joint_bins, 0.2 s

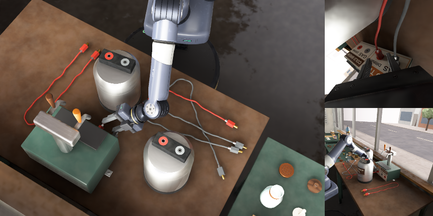R joints -2 57 68 -58 62 46, 640 -150 79, 14 -75 -65, 26 66 -71, 46. Torso joints 425. Camera 1224 88 1590, -41 -3 -91, -15 99 3

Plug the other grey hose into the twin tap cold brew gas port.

117 116 134 138 136 118 107 128
